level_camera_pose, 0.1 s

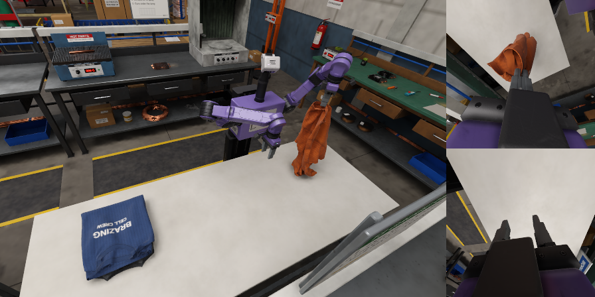R 296 777 839, 0 100 0, 45 0 -89, 50. L 568 535 984, 0 100 0, 32 0 95, 3. Base. Camera 1909, 5 67 74, 100 -7 0
R574694460500600500545500411050 L642634496500600500532500595003 B500500500

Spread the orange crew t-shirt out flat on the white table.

L642634496500600500532500595000
